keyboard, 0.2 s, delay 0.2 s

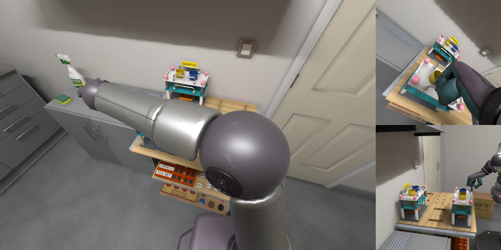R -190 416 432, 4 99 11, 27 -12 95, 0, tips 22 44 80, 17 47 124, 7 44 75, -10 40 66, -22 38 60. Base. Camera 1517, 0 75 66, 100 0 0

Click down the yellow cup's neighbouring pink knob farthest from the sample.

> a6 f10 w1
